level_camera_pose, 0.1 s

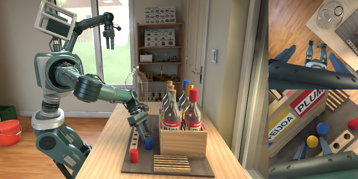R 46 458 807, 38 89 -26, -59 1 -81, 42. L -176 49 1355, 0 100 0, 38 0 -92, 110. Base. Camera 509, -1 26 96, 100 3 0
R512615452538589474441501419042 L456512589500600500538500408110 B500500500

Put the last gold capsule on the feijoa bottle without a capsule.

R512615452537589474441501419039
